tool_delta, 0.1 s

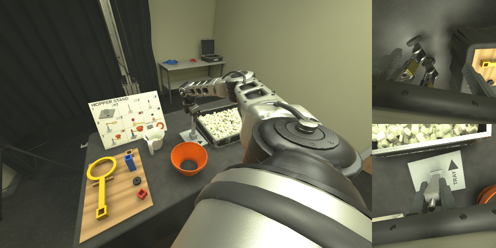R 52 442 628, 24 96 13, 46 0 -89, 20. L -376 312 -145, 0 100 0, -20 0 98, 110. Base. Camera 618, 0 61 79, 100 0 0

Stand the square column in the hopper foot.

R500500500500500500480 L500502499500500500500 B500500500
